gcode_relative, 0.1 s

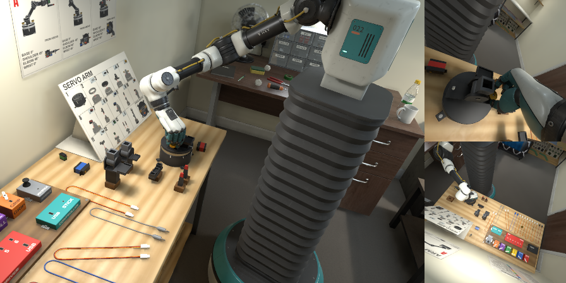R 298 -448 96, 0 1 -100, 5 100 1, 8, tips 9 31 125, 20 62 126, 7 45 69, -10 41 62, -21 41 56. Base. Camera 1099 76 758, -76 -35 -55, -51 84 17

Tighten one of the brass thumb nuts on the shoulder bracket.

G91 G1 X0.0 Y0.0 Z0.0 A0.0 B0.0 C0.0 S0.0
M100 (thumb) 1.7 0.9 -0.8
